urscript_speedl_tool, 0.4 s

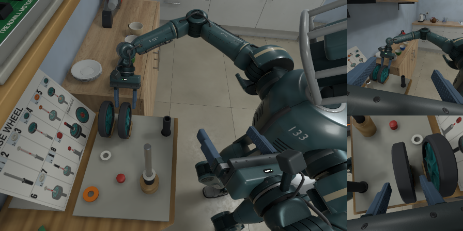R -145 683 546, -2 83 -56, -100 0 4, 57. L 135 359 222, -30 22 93, 94 24 25, 110. Base. Camera 1625, 6 80 59, 100 -7 0

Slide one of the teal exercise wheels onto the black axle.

speedl(in_tool([0.001, 0.000, -0.002, 0.00, 0.00, 0.00]), a=5) # right
rq_move(255) # right
speedl(in_tool([0.000, 0.000, 0.000, 0.00, 0.00, 0.00]), a=5) # left
rq_move(0) # left
set_base([0.000, 0.000, 0.000])
